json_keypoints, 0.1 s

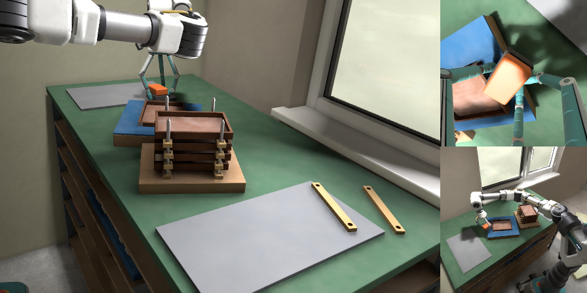R 508 -499 859, -20 -4 -98, 50 -86 -7, 36, tips 0 -41 199, 5 16 194, -4 16 194. Base. Camera -738 -484 1290, 88 -17 -44, -15 -99 8
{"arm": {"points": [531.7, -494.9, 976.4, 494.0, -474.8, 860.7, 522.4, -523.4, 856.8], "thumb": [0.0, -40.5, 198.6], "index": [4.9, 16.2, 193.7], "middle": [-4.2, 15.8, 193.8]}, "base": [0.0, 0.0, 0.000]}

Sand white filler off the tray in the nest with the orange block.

{"arm": {"points": [532.4, -510.5, 974.3, 502.4, -494.0, 857.4, 521.8, -530.8, 854.6], "thumb": [0.0, -3.7, 189.1], "index": [-3.2, -10.7, 184.8], "middle": [1.7, -3.3, 188.8]}, "base": [0.1, 0.0, 0.001]}
